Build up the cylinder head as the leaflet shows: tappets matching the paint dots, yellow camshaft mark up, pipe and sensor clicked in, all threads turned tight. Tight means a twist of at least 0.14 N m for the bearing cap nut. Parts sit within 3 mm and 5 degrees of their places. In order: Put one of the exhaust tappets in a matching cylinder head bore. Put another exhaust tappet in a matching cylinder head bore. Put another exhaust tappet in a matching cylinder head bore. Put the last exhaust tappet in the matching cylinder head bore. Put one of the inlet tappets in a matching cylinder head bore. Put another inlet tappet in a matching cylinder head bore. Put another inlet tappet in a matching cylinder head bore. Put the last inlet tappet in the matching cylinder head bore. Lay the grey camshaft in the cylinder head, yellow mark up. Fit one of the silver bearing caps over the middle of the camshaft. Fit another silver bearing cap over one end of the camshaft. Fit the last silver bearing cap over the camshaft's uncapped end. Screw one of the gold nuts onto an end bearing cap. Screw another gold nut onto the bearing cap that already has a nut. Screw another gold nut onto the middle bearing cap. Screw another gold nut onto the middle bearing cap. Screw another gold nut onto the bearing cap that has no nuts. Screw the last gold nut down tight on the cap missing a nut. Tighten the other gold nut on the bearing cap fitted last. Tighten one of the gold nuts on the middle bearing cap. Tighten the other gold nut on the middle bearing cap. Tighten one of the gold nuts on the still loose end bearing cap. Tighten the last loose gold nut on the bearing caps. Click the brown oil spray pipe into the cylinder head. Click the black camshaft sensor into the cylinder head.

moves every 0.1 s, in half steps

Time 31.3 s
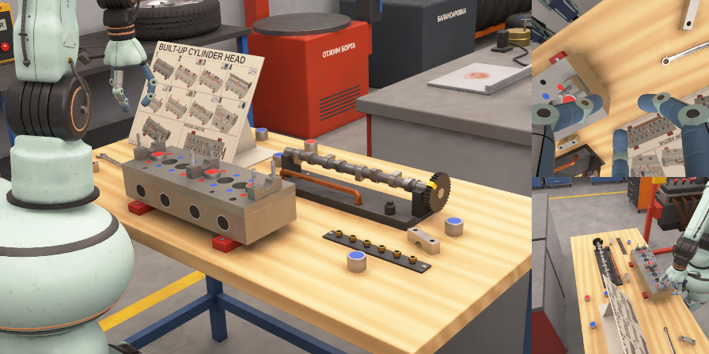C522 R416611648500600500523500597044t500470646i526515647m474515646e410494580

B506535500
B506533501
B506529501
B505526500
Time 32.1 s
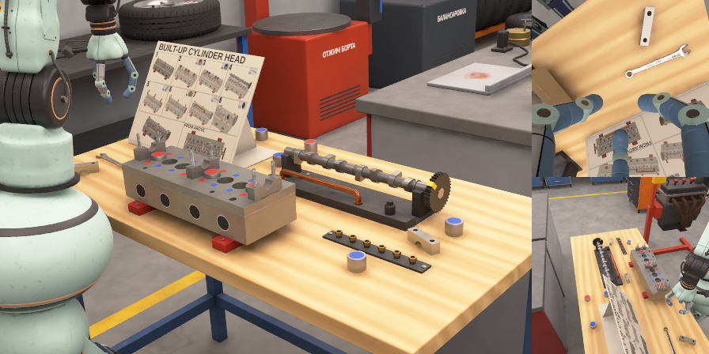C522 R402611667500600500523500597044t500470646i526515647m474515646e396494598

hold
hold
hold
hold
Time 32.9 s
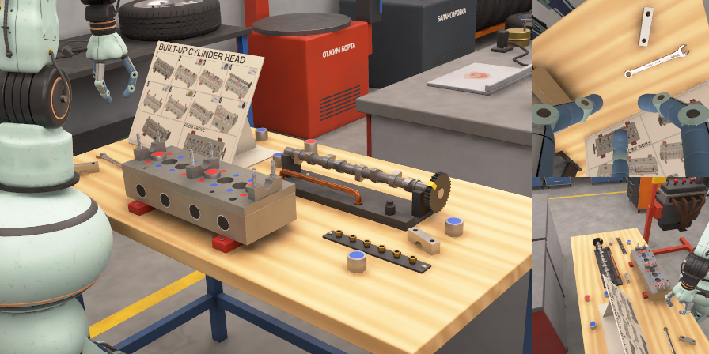C522 R402611667500600500523500597044t500470646i526515647m474515646e396494599

R500452500
R502424499
R507406502500498500500
R517394505500496500500
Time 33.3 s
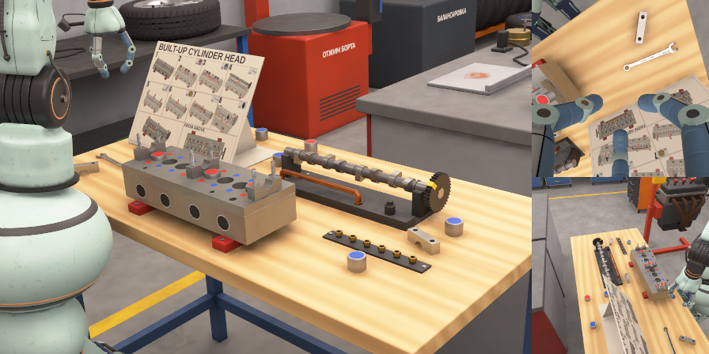C522 R403593668500600501522499598044t500470646i526515647m474515646e395492590

R528392511498494501500
R545400520498490501500
R563412526500486500500
R583434534499482498500
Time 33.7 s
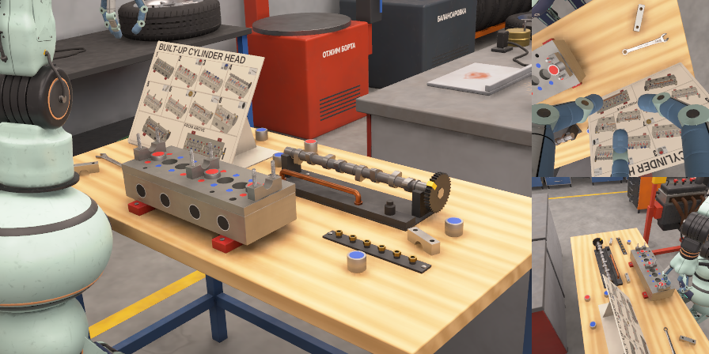C522 R414572672500600501513499599044t500470646i526515647m474515646e395492587

R595458540499480498500
R606482545500478500500
R608500546499476498500
R611506543499476498500
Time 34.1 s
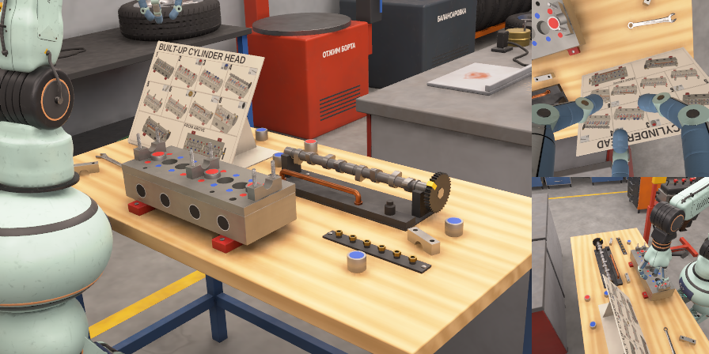C522 R437568681499600500496500600044t500470646i526515647m474515646e400495600

R612510538499478498500
R614512533501476497500
R615512528501476497500
R617510523501476497500
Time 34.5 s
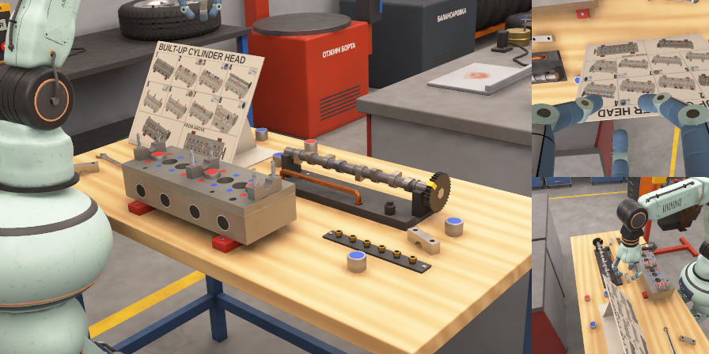C522 R462570688499600500478500598044t500470646i526515647m474515646e412503614

R618510519501476497500
R617512513499476498500
R616512509499476498500
R615518505501476497500
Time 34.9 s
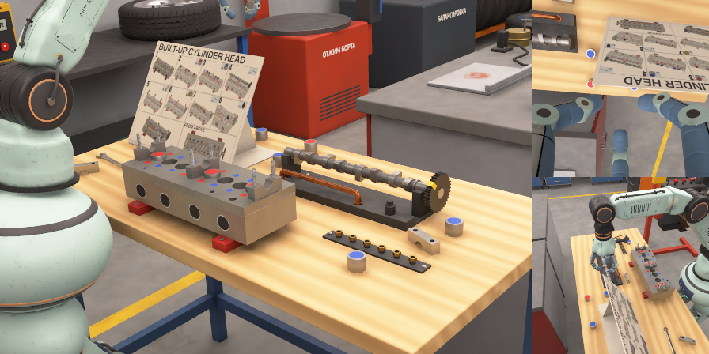C522 R487572690499600500461500592044t500470646i526515647m474515646e427515625

R615526501501478497500
R608546499501480497500
R596568499499482498500
R578588499499484498500
